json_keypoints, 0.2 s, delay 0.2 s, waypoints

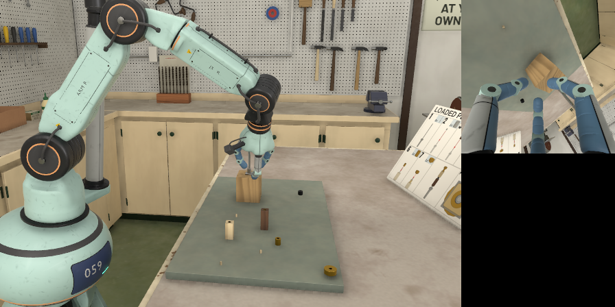R 406 283 1058, -23 43 -87, -40 77 49, 37, tips 0 -27 147, 22 13 147, -23 13 147. Base. Camera 753 -739 1397, -36 89 -27, 93 38 0
{"arm": {"points": [434.1, 231.2, 1162.9, 417.4, 260.9, 1044.4, 394.5, 304.8, 1072.3], "thumb": [0.0, -27.2, 146.8], "index": [22.3, 12.8, 146.5], "middle": [-22.7, 13.2, 146.9]}, "base": [0.0, 0.0, 0.000]}

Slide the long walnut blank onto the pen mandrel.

{"arm": {"points": [463.2, 182.6, 1177.7, 459.2, 182.1, 1054.5, 440.0, 233.4, 1067.8], "thumb": [0.0, -26.3, 146.7], "index": [22.3, 13.5, 146.5], "middle": [-22.6, 12.8, 146.8]}, "base": [0.2, 0.7, 0.001]}
